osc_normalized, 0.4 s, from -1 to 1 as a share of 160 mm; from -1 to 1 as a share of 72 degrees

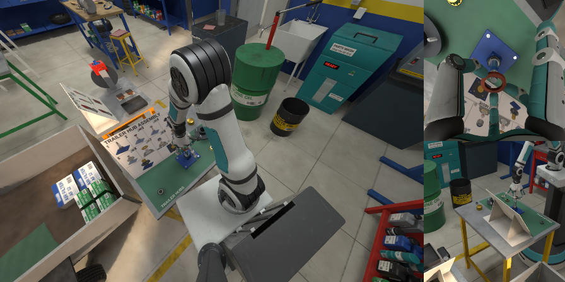R 465 62 139, 0 0 -100, 5 100 0, 42, tips 0 -31 132, 102 -33 138, 17 21 132, -17 22 132, -101 -33 139. Base. Camera 1 151 894, 47 -29 -84, -52 -85 0

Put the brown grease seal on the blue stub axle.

[-0.002, 0.000, -0.295, 0.000, 0.000, 0.000, 0.51, 0.000, 0.000, 0.000, 0.000, 0.000, 0.000, 0.000, 0.000, 0.000, 0.000, 0.000, 0.000, 0.000, 0.000, 0.000, 0.000, 0.000, 0.000]
